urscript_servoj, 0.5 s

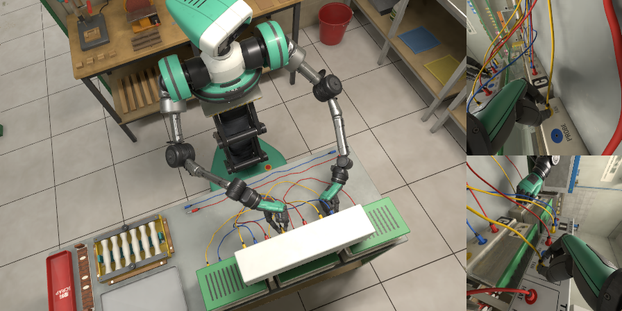R joints 54 18 -38 80 52 -51 -76, 676 -28 244, 82 0 -58, 1 100 1, 0, tips 16 36 124, 16 57 125, 7 45 63, -10 43 56, -22 42 51. L joints 42 40 -50 66 117 -29 -141, 656 210 53, 87 -4 -50, 5 100 0, 0, tips 14 -37 124, 16 -57 126, 7 -45 62, -10 -43 56, -22 -42 51. Torso joints 334. Base. Camera 927 -149 1370, -46 4 -88, 33 94 -12
servoj([0.9493, 0.3079, -0.6663, 1.3908, 0.9122, -0.8851, -1.3205]) # right
rq_move(255) # right
set_thumb([0.016, 0.036, 0.124]) # right
set_index([0.016, 0.057, 0.125]) # right
set_middle([0.007, 0.045, 0.063]) # right
set_ring([-0.010, 0.043, 0.056]) # right
set_little([-0.022, 0.042, 0.051]) # right
servoj([0.7386, 0.6916, -0.8658, 1.1554, 2.0384, -0.5001, -2.4576]) # left
rq_move(255) # left
set_thumb([0.014, -0.037, 0.124]) # left
set_index([0.016, -0.057, 0.126]) # left
set_middle([0.007, -0.045, 0.062]) # left
set_ring([-0.010, -0.043, 0.056]) # left
set_little([-0.022, -0.042, 0.051]) # left
set_torso([0.334])
set_base([0.000, 0.000, 0.0000])

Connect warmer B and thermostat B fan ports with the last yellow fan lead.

servoj([0.9685, 0.2910, -0.6670, 1.3376, 0.9298, -0.8722, -1.3519]) # right
rq_move(254) # right
set_thumb([0.018, 0.064, 0.112]) # right
set_index([0.021, 0.030, 0.113]) # right
set_middle([0.007, 0.045, 0.062]) # right
set_ring([-0.010, 0.044, 0.056]) # right
set_little([-0.021, 0.042, 0.051]) # right
servoj([0.7607, 0.6537, -0.8554, 1.0922, 2.0414, -0.5239, -2.4842]) # left
set_thumb([0.018, -0.065, 0.111]) # left
set_index([0.022, -0.028, 0.112]) # left
set_middle([0.006, -0.045, 0.063]) # left
set_base([0.000, 0.000, -0.0003])
